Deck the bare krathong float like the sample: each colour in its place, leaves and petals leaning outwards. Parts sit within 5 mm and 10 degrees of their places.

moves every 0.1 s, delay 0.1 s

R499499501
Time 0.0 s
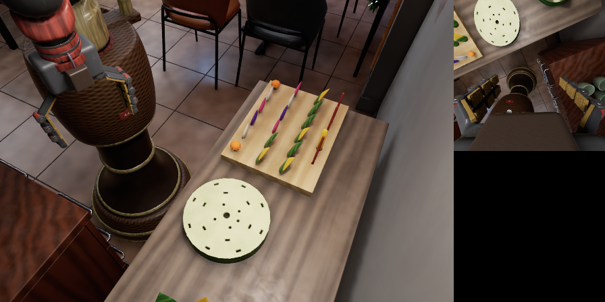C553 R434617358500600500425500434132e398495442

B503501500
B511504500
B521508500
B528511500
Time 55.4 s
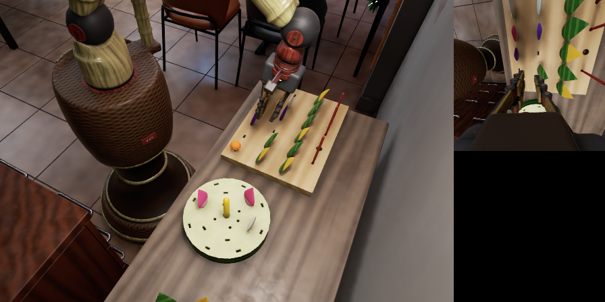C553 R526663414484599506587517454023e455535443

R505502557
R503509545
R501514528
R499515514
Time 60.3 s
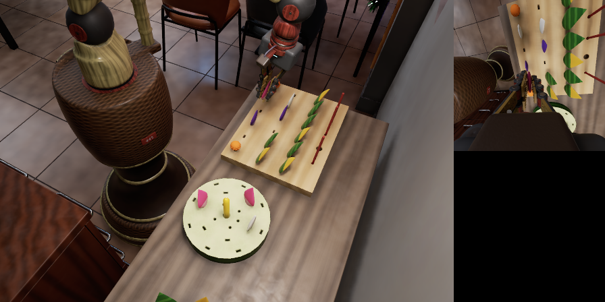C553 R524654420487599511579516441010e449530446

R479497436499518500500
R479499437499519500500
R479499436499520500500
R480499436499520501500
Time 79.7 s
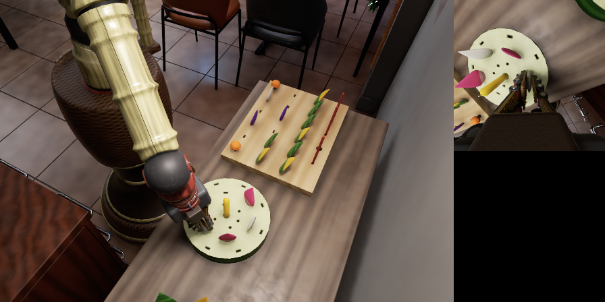C553 R481685337514599508416516448011e433547401

hold
hold
hold
R499498500500500499507
hold
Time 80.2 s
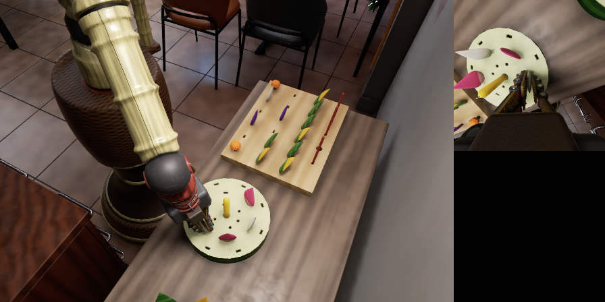C553 R481686338514599508416516448011e434547401

hold
hold
hold
hold
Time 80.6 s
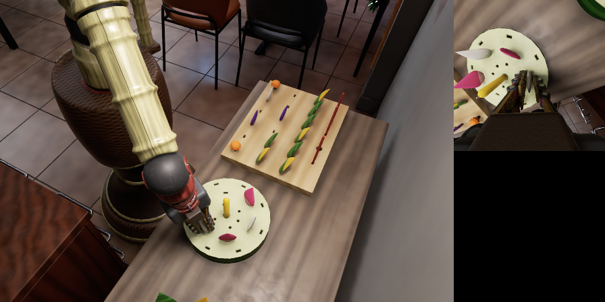C553 R481686337515599509416517448018e433547401

R499496501
R498491500
R497482500
R496474499
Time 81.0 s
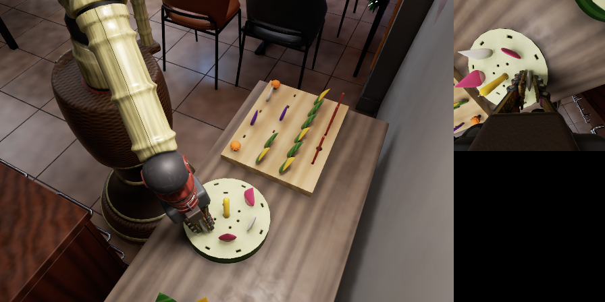C553 R481685337515599508416517448018e433547401

R495467499500501501500
R494462498
R496461502500501501505
R501466510500502500500
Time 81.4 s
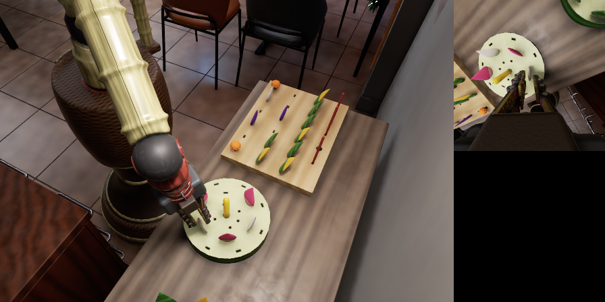C553 R479672336514599508416516449018e430541406

R509475525500504501500
R518485539499507502500
R525493552499509503500
R529497559499512504500
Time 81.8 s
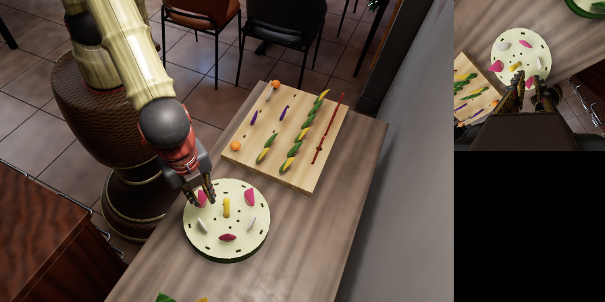C553 R483663347513599506412514454023e429534415

R530498562499514504500
R530499562499516505500
R530499561499517505500
R530499561500518505500
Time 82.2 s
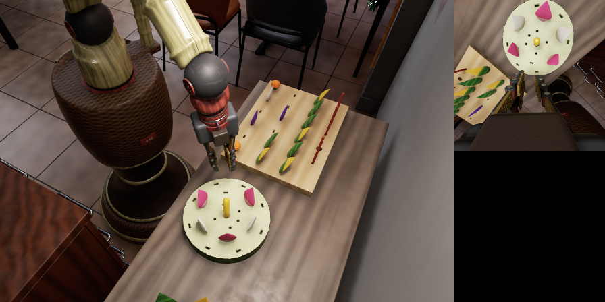C553 R496663371507600501404507473023e432529429

R529499561500518505500
R529499561501519505500
R529498561501519505500
R530498561501519505500
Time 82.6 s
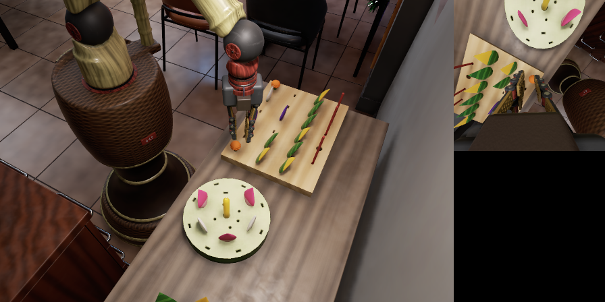C553 R508663396499600499400499498023e437528440

R530498561502519505500
R530499561503519505500
R530499561503518505500
R529499562503516505500
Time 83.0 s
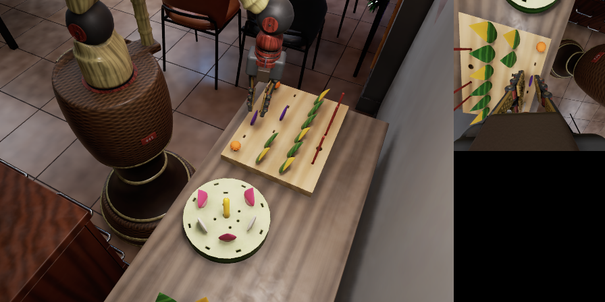C553 R520663420491600501403491523023e446530447

R529498561503515504500
R529498559503513503500
R525502553503511502500
R518509542502507501500
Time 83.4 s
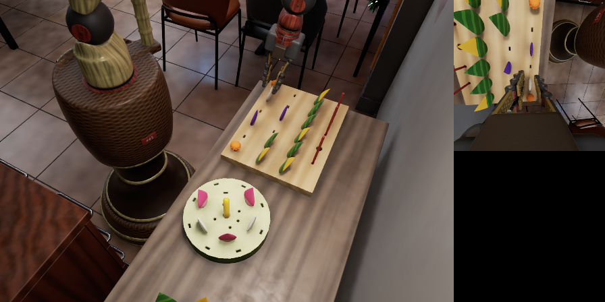C553 R532663444486599505410485541023e455533455

R510514528502504500500
R504515514502503500500
R499512505
R498508501
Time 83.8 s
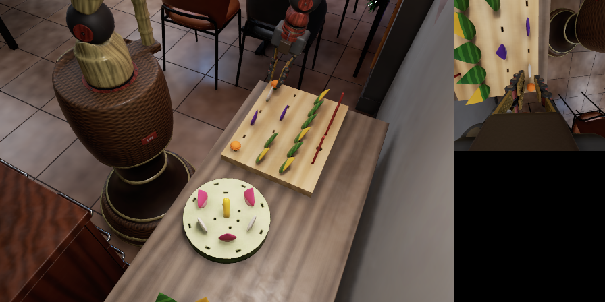C553 R536669455485599507413483546023e461537459

R498503500
hold
hold
R499498500
hold
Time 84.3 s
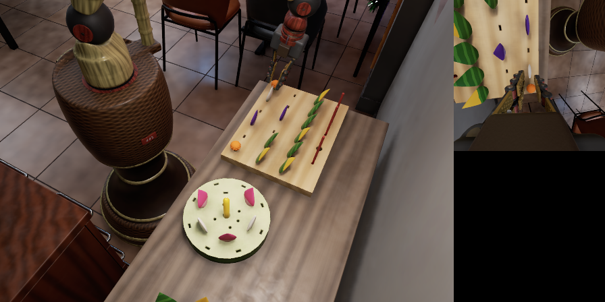C553 R536671455485599508413483546023e462538459

hold
hold
R498498500
R498498499
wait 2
R498498500
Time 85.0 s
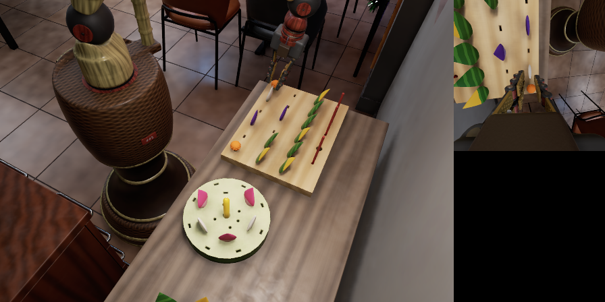C553 R536671455485599508413483546023e462538458

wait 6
R498503501
R497508501
R496518502499500500500
R495524502499500499500
